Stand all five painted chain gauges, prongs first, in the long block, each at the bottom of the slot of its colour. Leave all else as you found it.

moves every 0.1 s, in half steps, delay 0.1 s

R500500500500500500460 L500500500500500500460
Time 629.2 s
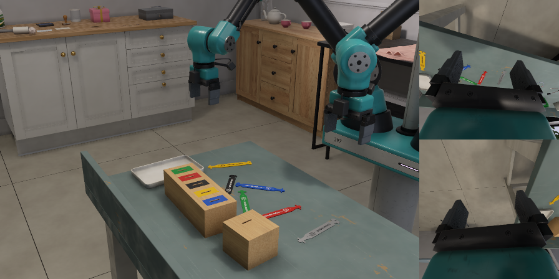C523 R497617600500600500560500420094 L588612507499600500560500420094

R504494486501490503460 L484506497500506500460
R508486466501474507460 L459516495501514503460
R515480447501454513460 L433528492502528505460
R518474436503436519466 L415534489500544509461
R517472431506426522500 L405540487500554511500
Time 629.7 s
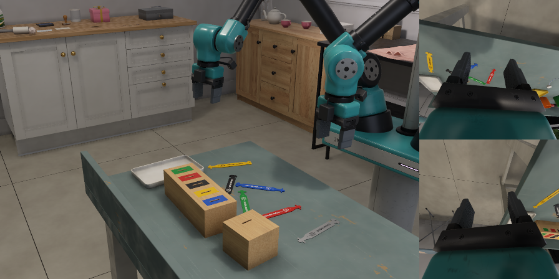C523 R499614592493600500578506438063 L577616505497600501546502411062

R517474431506424522500 L403540488501556513500
R516472430506422522500 L403542488498558514500
R516472430507424525500 L405544488495558515500
R518472429508422526500 L411548489496556514500
R518472429509424524500 L422548489495546511500
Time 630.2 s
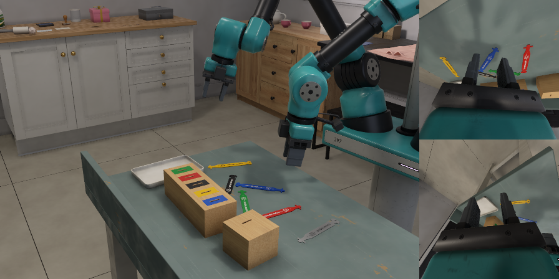C523 R504606573472596494596528506042 L551628502486599504493503400036

R519472427508424526500 L444542493497532507500
R520470426510424526500 L469534495498516504500
R522470426510424526500 L488520497
R520470426511424529500
R520470426510428531500
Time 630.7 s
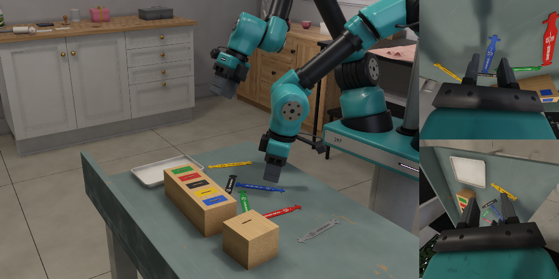C523 R510598553460589478558543569042 L541637500483598505474500404036

R521470422512426532500
R521472428512430532500
R519472432510436531500
R515478447507454523500
R509486469503476512500
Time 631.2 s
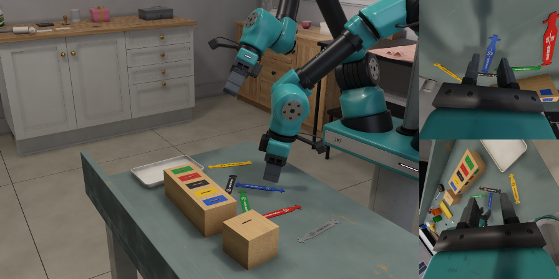C523 R515590533455580460491541591042 L541636500483598505474500403036

R505494485499490506500
hold
hold
L497504501
L481524503500502500500
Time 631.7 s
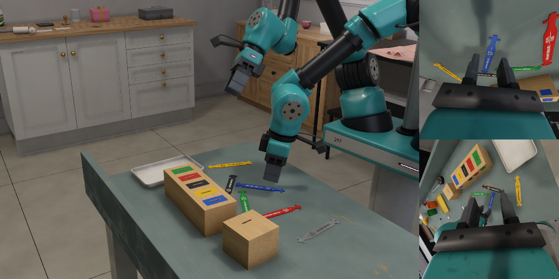C523 R516589530455578457483540590042 L541637500483598505474500403036

L467542505500506500500
L477542503
L493528501
L500514500
hold
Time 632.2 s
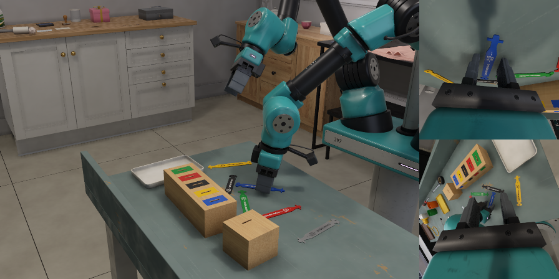C523 R516589530455578457483540590042 L536645501483598505471500404036

hold
L500506500
L500508500
hold
hold
L500508500500500500464
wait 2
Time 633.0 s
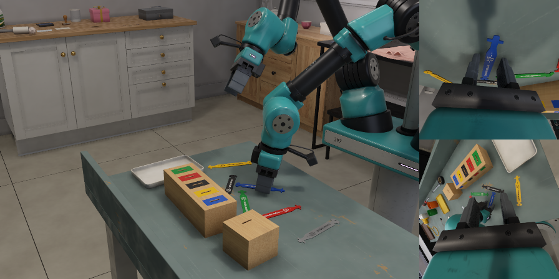C523 R516589530455578457483540590042 L536645501483599504472499404036

hold
hold
hold
L501502503
L501488503
L500468500502500501500
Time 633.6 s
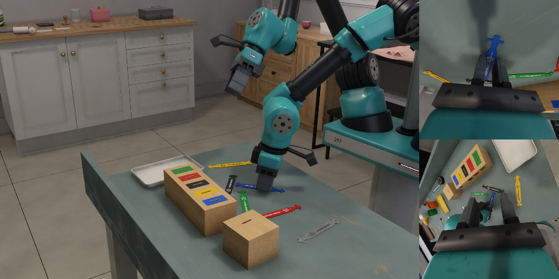C523 R516589530455578457483540590042 L536645501483599505471500404017

L500446496503500503500
L501436492513504506500
L504434491530510502500
L506440492546518505500
L504446495557522514500
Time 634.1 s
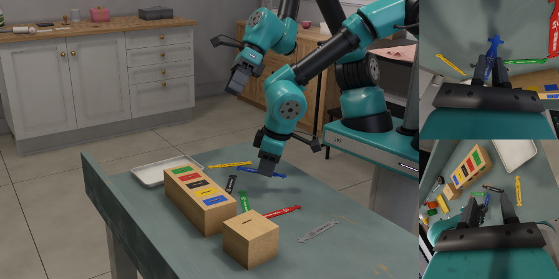C523 R516589530455578457483540590042 L537631500481597516468509406017

R512496488500496500500 L502452496564524524500
R531492465500492500500 L502456496563526535500
R552490442499488502500 L502454495561526545500
R566490424498484504500 L502456495557522549500
R563496416500484504500 L502460496552518551500
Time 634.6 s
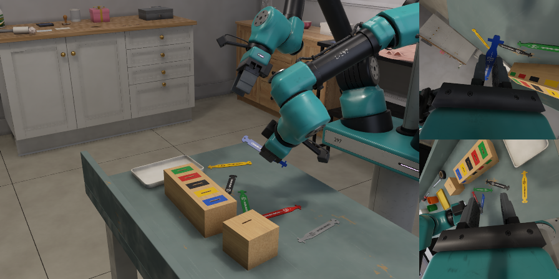C523 R523588523457578454478540589042 L538618499470567567441542431017

R550514413501486503500 L504460495547512552500
R525532424500490500500 L506464496534508541500
R496546446 L506474501520504524500
R480544467 L505484504510502511500
R482530481 L504492502
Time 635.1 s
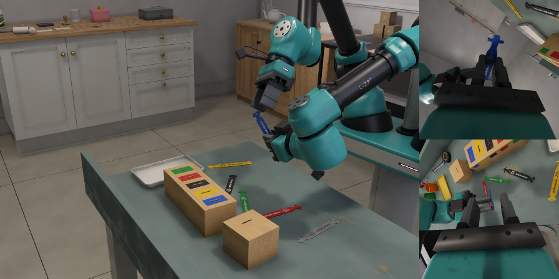C523 R532593503460577450468540586042 L539609498460526588419535453017

R491516491
R497506497
hold
hold
hold
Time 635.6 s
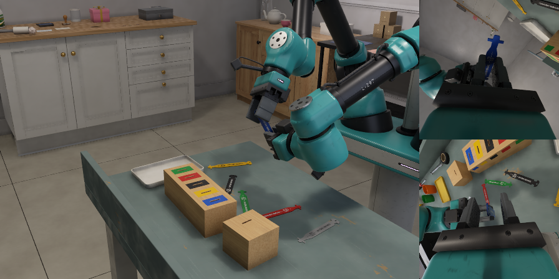C523 R530598500460577450468540586042 L539608498460524588418535454017

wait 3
R498498499502500501460
R497496501504502500460
R500498500503502499463
hold
hold
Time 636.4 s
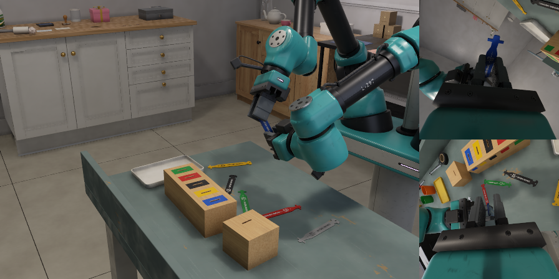C523 R530597500460578451469539587015 L539608498460524588418535454017

hold
hold
L500500500500500500519
hold
hold
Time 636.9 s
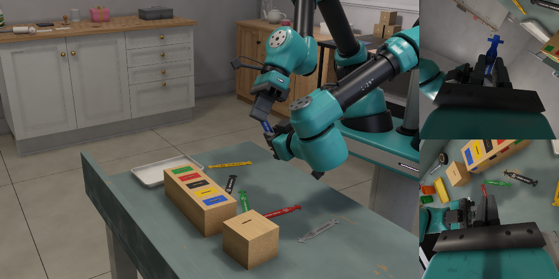C523 R530597500460578451469539587002 L539608498460524589418535454023

hold
L502500496
L518500475499496497500
R497500497501500503500 L537500451496490489500
R486496476501498507500 L553500445487484466500
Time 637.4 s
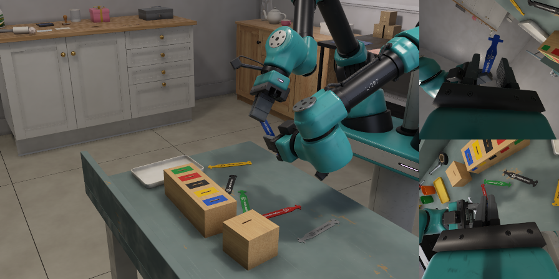C523 R530597500460578451469538587002 L542608495459525587420536452036

R471492452501498512500 L558500453478480442500
R456488430504494519500 L557500464469474432500
R449488414508492526500 L554502472464470429500
R444488409512492532500 L549500478462464433500
R445490408513492534500 L549498478458458438500
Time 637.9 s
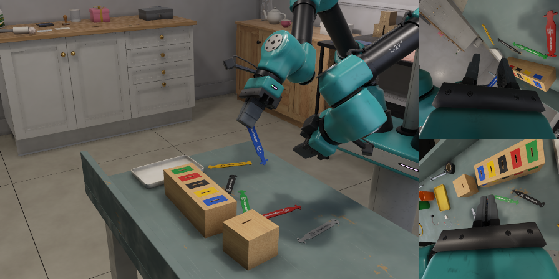C523 R518595481448572454457525587002 L559608483467570563467554422036

R445490408513494534500 L552496477454454447500
R446492410512496532500 L554494478450452454500
R451500419509498528500 L553494480452452466500
R456508430508500526500 L550492481453452477500
R471516452505500518500 L546490479457454488500
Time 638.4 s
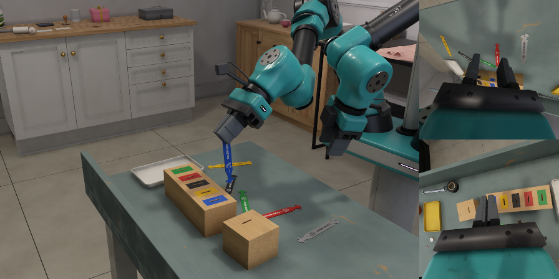C523 R505594458432561459450503587002 L573607477481597515523519405036

R485520476503500508500 L542488484463458499500
R493516490 L533492489474470504500
L522494494485482504500
R498502499 L510496498
L503498499497498501500
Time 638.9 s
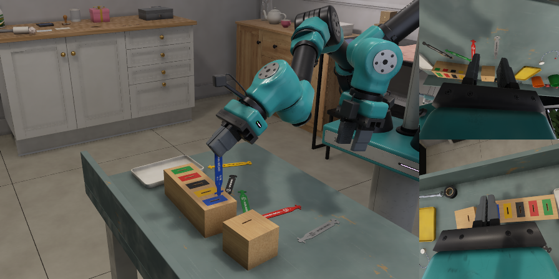C523 R503598455430559460450500587002 L581604475480597491546501411036

hold
hold
hold
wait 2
R493504501500504500500
R487508501
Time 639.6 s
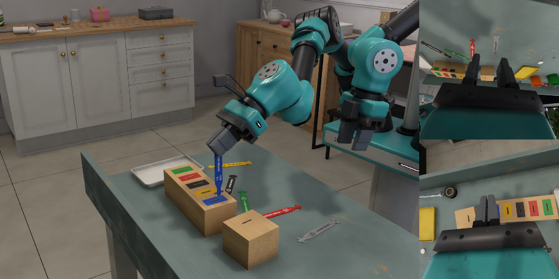C523 R503598455430559460451500587002 L581604474480597490546501411036

R488512501499504502500
R495508502
R498508499
R500510500
R500512500
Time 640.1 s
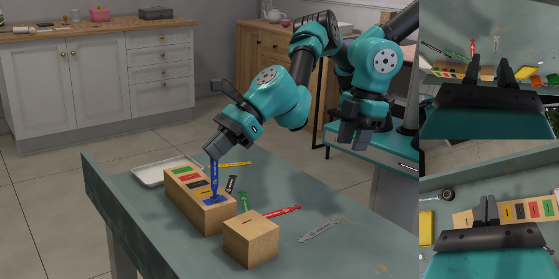C523 R501600455429559462453500588002 L581604474480597490546501411036

R500512500
R500516500
R500516500
R500510500
hold
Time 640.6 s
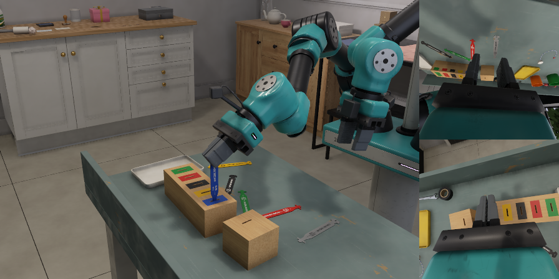C523 R501604455429559462453500588002 L581604474480597490546501411036

hold
hold
R500514500
R500530500
R500540500
R502538501
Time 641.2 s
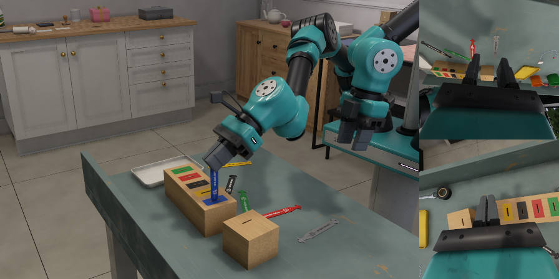C523 R501608455429559462453500588002 L581604474480597490546501411036

R500534500
R500526500501500498500
R500522500
R500516500
R500510500
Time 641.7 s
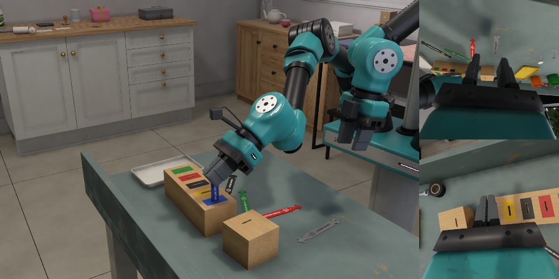C523 R501616455429559462453500588002 L581604474480597490546501411036

hold
hold
R500504500500500500520
R500500500
hold
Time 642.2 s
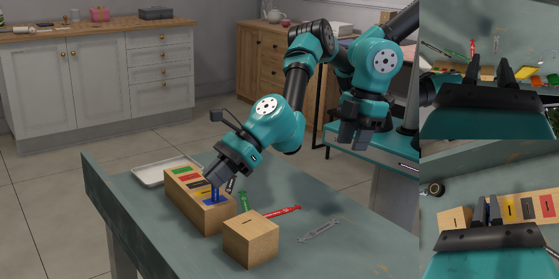C523 R501616455429559462453500588012 L581604474480597490546501411036

hold
hold
hold
hold
hold
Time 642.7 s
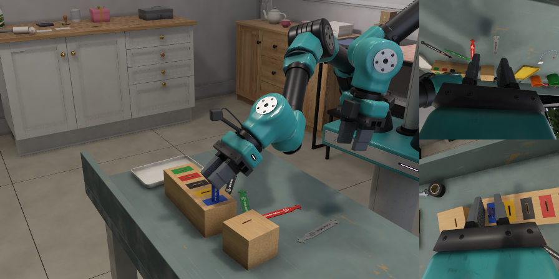C523 R501616455429559462453500588022 L581604474480597490546501411036

hold
R518476513503496499520
R538452528505494498500
R548438550503494493500 L502500501
R550444570502496486500 L497504501
R551444588498498479500 L480514500
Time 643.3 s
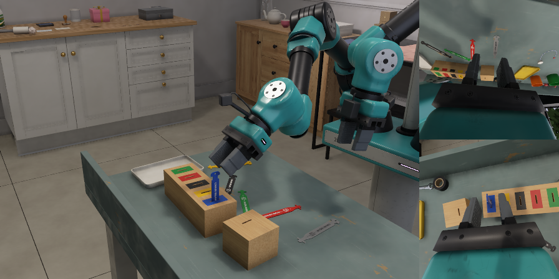C523 R509606463432562460449500586042 L581605474480597490546501411036

R547458595493502475500 L460530497501502498500
R542464604489506471500 L442546498502502496500
R540468607486510468500 L431556498502502496500
R537470608484512467500 L425560497
R536472610483514469500 L425560497501502498500
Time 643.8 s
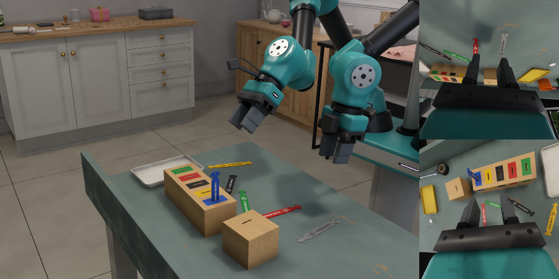C523 R520596487445572457454518587042 L569614474482598492545501411036

R532478602484514471500 L427560496
R528482589485514474500 L430562495
R521486566491510481500 L436564496498500499500
R512492538496506489500 L449558497
R504498515 L468546499501500498500
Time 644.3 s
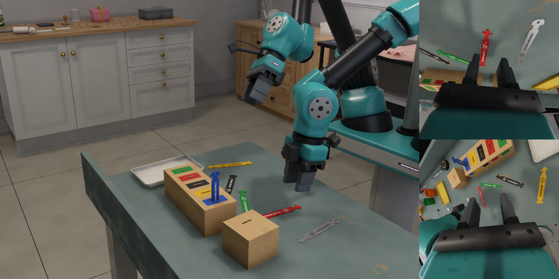C523 R528589512458577452471539587042 L549630473483598492544500410036

R499500506 L487530501
L496514498
hold
L500500500
hold
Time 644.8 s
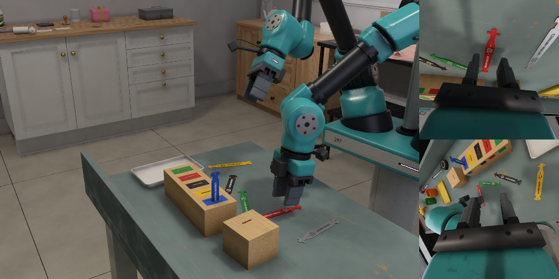C523 R528589514459577452473540588042 L545638473484598492544500410036

L500502500
L493518497
L489536495
L491538496
L496528498
L500514500
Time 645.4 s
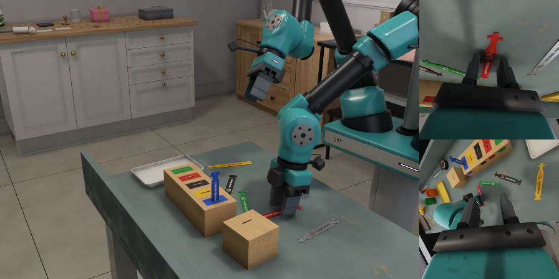C523 R528589514459577452473540588042 L543644472484598492544500410036

hold
hold
L500506500500500500464
hold
hold
hold
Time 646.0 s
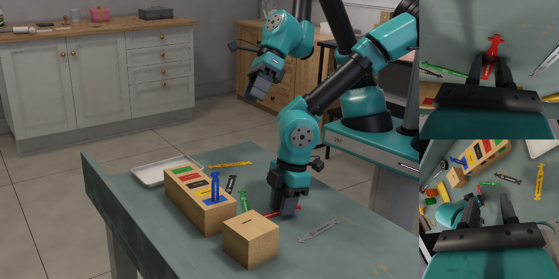C523 R528589514459577452473540588042 L543645472484598492544500410020

L501506498
hold
L500498500
R500500500 L500488500
L499466502501502503500
L497444507501506503500
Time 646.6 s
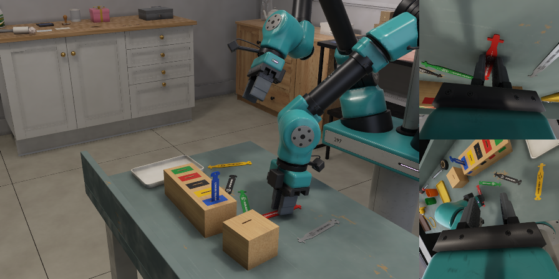C523 R528589514459577452473540588042 L543644472484598492544500410017

L496436518508516501500
L495440531522532501500
R508498492500498500500 L495448537533544504500
R520496478499496502500 L491460540541548512500
R526500466499494502500 L492464538544548519500
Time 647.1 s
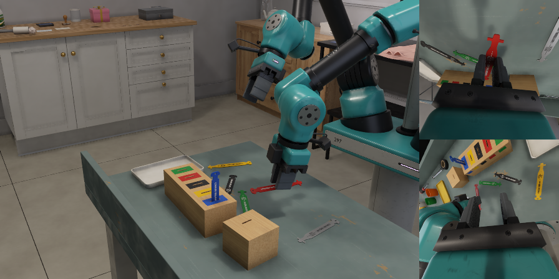C523 R529589514459577452472540588042 L542629478482598510523514404017

R518514455500494500500 L492466538548552530500
R505526454500494500500 L491464540549552542500
R492536464 L490466537548548550500
R485536474 L491462535547546558500
R486528483 L493464532544540563500
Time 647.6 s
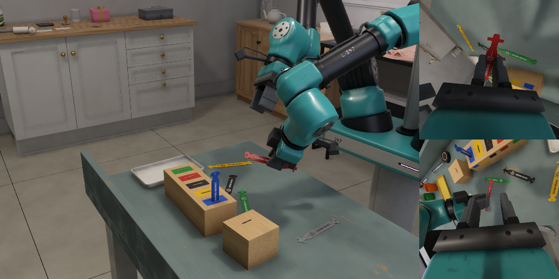C523 R532594503461577450468539586042 L540619489470576558469550419017

R491514490 L496464529541532566500
R495504496 L499464528535524564500
L498466523530516557500
L503474519519510537500
L504484511508506517500
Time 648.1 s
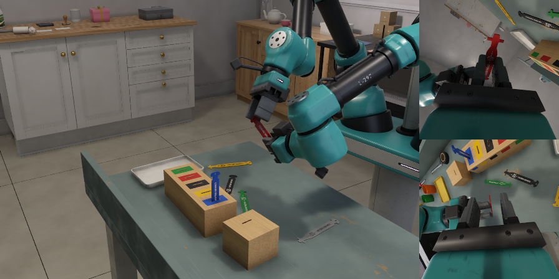C523 R530598500461577450468540586042 L539609497460528587421537452017

L504490506
hold
L500500500
hold
hold
hold
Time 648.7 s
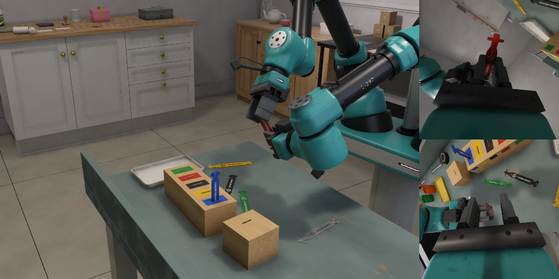C523 R530598500461577450468540586042 L539607498460525588418534454017

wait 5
R501500498500502500460
R500500496502502501460
R500500496502502501464
hold
hold
